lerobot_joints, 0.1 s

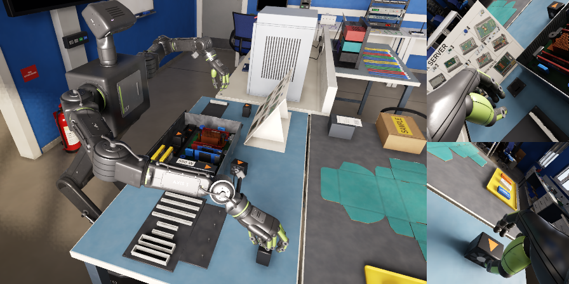R joints 86 41 -100 55 70 -34 33, 719 -355 69, 19 -2 -98, 98 -6 19, 52, tips 15 14 124, 24 80 125, 6 80 125, -10 40 65, -21 39 60. L joints 89 105 -74 126 94 -65 8, 350 397 192, 1 0 -100, -96 26 -1, 13, tips 15 -33 125, 24 -61 125, 7 -61 125, -10 -40 66, -22 -39 60. Torso joints 419. Base. Camera 704 -882 745, -23 80 -56, 95 30 3
{"right_j1.pos": 86.4, "right_j2.pos": 40.6, "right_j3.pos": -100.0, "right_j4.pos": 54.9, "right_j5.pos": 70.4, "right_j6.pos": -34.0, "right_j7.pos": 32.6, "right_grip.pos": 54, "right_thumb_x.pos": 15.2, "right_thumb_y.pos": 13.6, "right_thumb_z.pos": 123.9, "right_index_x.pos": 24.2, "right_index_y.pos": 80.3, "right_index_z.pos": 125.1, "right_middle_x.pos": 6.3, "right_middle_y.pos": 80.3, "right_middle_z.pos": 125.2, "right_ring_x.pos": -9.5, "right_ring_y.pos": 40.1, "right_ring_z.pos": 65.5, "right_little_x.pos": -21.2, "right_little_y.pos": 38.7, "right_little_z.pos": 59.5, "left_j1.pos": 89.1, "left_j2.pos": 104.7, "left_j3.pos": -74.2, "left_j4.pos": 126.5, "left_j5.pos": 94.1, "left_j6.pos": -64.7, "left_j7.pos": 8.0, "left_grip.pos": 13, "left_thumb_x.pos": 14.6, "left_thumb_y.pos": -32.9, "left_thumb_z.pos": 124.6, "left_index_x.pos": 23.6, "left_index_y.pos": -60.9, "left_index_z.pos": 125.2, "left_middle_x.pos": 6.7, "left_middle_y.pos": -60.8, "left_middle_z.pos": 124.9, "left_ring_x.pos": -10.0, "left_ring_y.pos": -40.1, "left_ring_z.pos": 66.3, "left_little_x.pos": -21.6, "left_little_y.pos": -38.7, "left_little_z.pos": 60.0, "t1.pos": 419.2, "forward.pos": 0.0, "left.pos": 0.0, "turn_left.pos": 0.0}

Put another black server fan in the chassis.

{"right_j1.pos": 85.3, "right_j2.pos": 40.1, "right_j3.pos": -99.8, "right_j4.pos": 54.2, "right_j5.pos": 70.2, "right_j6.pos": -33.1, "right_j7.pos": 32.3, "right_grip.pos": 54, "right_thumb_x.pos": 15.3, "right_thumb_y.pos": 13.2, "right_thumb_z.pos": 124.0, "right_index_x.pos": 24.2, "right_index_y.pos": 80.6, "right_index_z.pos": 125.1, "right_middle_x.pos": 6.3, "right_middle_y.pos": 80.0, "right_middle_z.pos": 124.5, "right_ring_x.pos": -9.6, "right_ring_y.pos": 40.2, "right_ring_z.pos": 64.9, "right_little_x.pos": -21.0, "right_little_y.pos": 38.7, "right_little_z.pos": 59.5, "left_j1.pos": 89.1, "left_j2.pos": 104.8, "left_j3.pos": -74.2, "left_j4.pos": 126.5, "left_j5.pos": 94.1, "left_j6.pos": -64.7, "left_j7.pos": 8.0, "left_grip.pos": 14, "left_thumb_x.pos": 14.5, "left_thumb_y.pos": -33.0, "left_thumb_z.pos": 124.6, "left_index_x.pos": 23.7, "left_index_y.pos": -61.0, "left_index_z.pos": 124.9, "left_middle_x.pos": 6.7, "left_middle_y.pos": -60.9, "left_middle_z.pos": 124.9, "left_ring_x.pos": -10.3, "left_ring_y.pos": -40.5, "left_ring_z.pos": 65.4, "left_little_x.pos": -21.4, "left_little_y.pos": -38.6, "left_little_z.pos": 60.0, "t1.pos": 419.2, "forward.pos": -0.1, "left.pos": -0.1, "turn_left.pos": 0.0}
